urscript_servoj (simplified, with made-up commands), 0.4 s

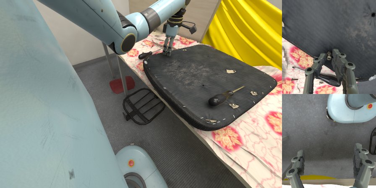R joints -24 0 133 0 -106 0, 217 -242 743, 0 0 -100, 0 100 0, 104. L joints 37 22 70 19 -106 109, 546 425 821, 0 1 -100, -89 -45 0, 17. Torso joints 434. Camera 116 63 1104, 35 52 -78, 83 -55 0
right: servoj([-0.4269, 0.0026, 2.3144, 0.0020, -1.8416, 0.0018])
right: rq_move(0)
left: servoj([0.6485, 0.3879, 1.2157, 0.3234, -1.8428, 1.9007])
left: rq_move(214)
set_torso([0.434])

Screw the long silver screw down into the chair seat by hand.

left: servoj([0.6464, 0.3889, 1.2200, 0.3273, -1.8413, 2.8057])
left: rq_move(234)
